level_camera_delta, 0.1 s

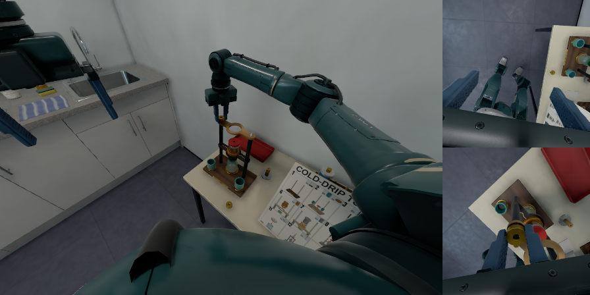R -1 346 524, 0 100 0, 93 0 37, 27. L -258 152 212, 0 100 0, 79 0 61, 110. Base. Head -18 45. Camera 665, 0 71 71, 100 0 0

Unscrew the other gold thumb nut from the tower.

R500500500500444500473 L500500500 B500500500 E500500
